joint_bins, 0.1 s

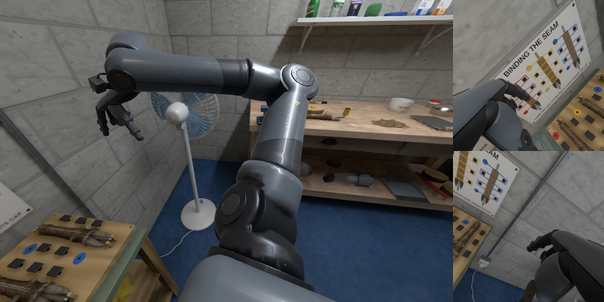R joints 48 119 -25 125 105 -65 37, 498 -346 1078, 0 0 -100, 100 0 0, 71, tips 17 -13 122, 29 105 124, 6 44 75, -13 40 67. L joints 75 63 -39 113 70 -98 59, 587 154 1088, 0 0 -100, -100 0 0, 71, tips 17 13 122, 29 -105 124, 6 -44 75, -13 -40 67. Torso joints 516. Base. Head -70 35. Camera 81 -82 1288, 28 -77 -57, -94 -34 0

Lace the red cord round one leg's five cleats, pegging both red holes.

128 128 128 128 128 128 128 189 128 128 128 128 128 128 128 128 128 128 128 128 128 128 128 128 128 128 128 188 128 128 128 128 128 128 128 128 128 128 128 128 128 128 128 136 128 128
